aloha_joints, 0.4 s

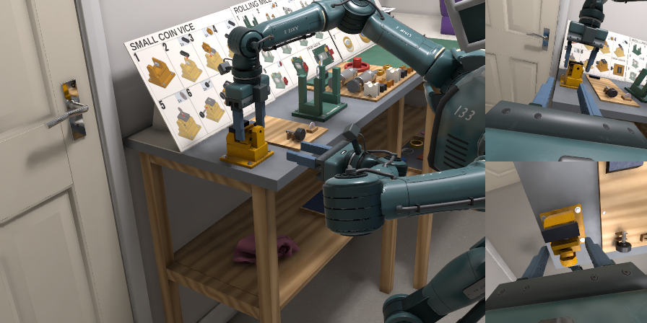R joints 124 23 -123 72 -55 84 69, 544 -165 78, 0 0 -100, -52 -85 0, 69. L joints 95 23 -112 135 -15 -81 -73, 429 -46 74, 85 -53 1, -53 -85 -1, 46. Torso joints 254. Base. Camera 404 1112 621, 11 -89 -44, -99 -10 -6
[1.655, 0.407, -1.960, 2.352, -0.261, -1.416, -1.271, 0.42, 2.170, 0.405, -2.155, 1.263, -0.954, 1.467, 1.213, 0.63, 0.254, 0.000, 0.000, 0.000]

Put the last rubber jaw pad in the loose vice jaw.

[1.655, 0.407, -1.960, 2.351, -0.261, -1.416, -1.271, 0.42, 2.198, 0.400, -2.112, 1.192, -0.946, 1.563, 1.077, 0.63, 0.254, 0.000, 0.000, 0.000]
